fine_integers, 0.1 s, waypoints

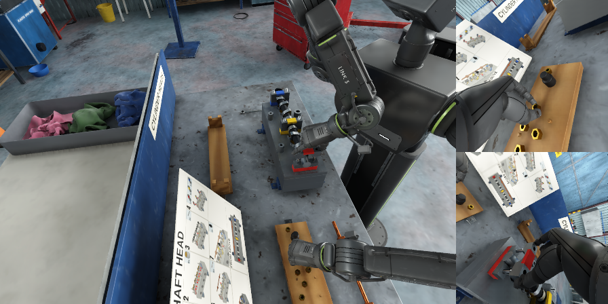R 310 -58 209, -18 -31 -93, 87 -50 -1, 48, tips 13 0 105, 13 82 106, 5 38 53, -9 35 47, -18 36 43. L 498 113 33, 2 -5 -100, -39 92 -5, 1, tips 13 -30 104, 14 -51 105, 5 -38 53, -8 -36 47, -18 -35 43. Base. Camera 761 253 773, -34 -60 -73, -82 57 -9
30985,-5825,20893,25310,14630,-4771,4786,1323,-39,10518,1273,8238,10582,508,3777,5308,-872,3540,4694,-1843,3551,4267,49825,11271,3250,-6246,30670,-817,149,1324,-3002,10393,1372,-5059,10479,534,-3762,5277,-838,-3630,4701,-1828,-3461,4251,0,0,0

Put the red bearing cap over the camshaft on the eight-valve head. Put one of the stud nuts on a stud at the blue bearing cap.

31005,-5817,18955,25252,14599,-4717,3350,1355,1394,10609,1283,7166,10791,510,3780,5302,-888,3554,4668,-1813,3555,4276,49832,11274,6621,-6388,30640,-801,38,1399,-4039,10039,1520,-4014,10109,532,-3769,5275,-847,-3649,4694,-1770,-3384,4330,3,15,1
